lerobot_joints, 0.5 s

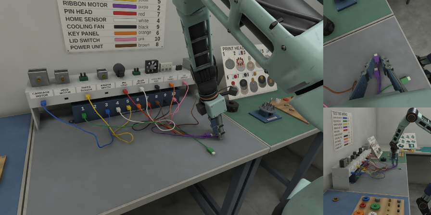R joints -4 53 -40 109 15 25 74, 399 -323 828, -15 -39 -91, -94 34 0, 26. Torso joints 371. Base. Camera 86 258 1263, 66 -58 -49, -63 -77 6
{"j1.pos": -4.3, "j2.pos": 53.2, "j3.pos": -40.3, "j4.pos": 109.3, "j5.pos": 15.0, "j6.pos": 24.9, "j7.pos": 74.1, "grip.pos": 19, "t1.pos": 371.3, "forward.pos": 0.0, "left.pos": 0.0, "turn_left.pos": 0.0}

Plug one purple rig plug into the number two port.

{"j1.pos": -4.2, "j2.pos": 53.1, "j3.pos": -40.2, "j4.pos": 109.4, "j5.pos": 15.1, "j6.pos": 24.7, "j7.pos": 74.0, "grip.pos": 0, "t1.pos": 371.3, "forward.pos": -0.1, "left.pos": 0.0, "turn_left.pos": 0.0}
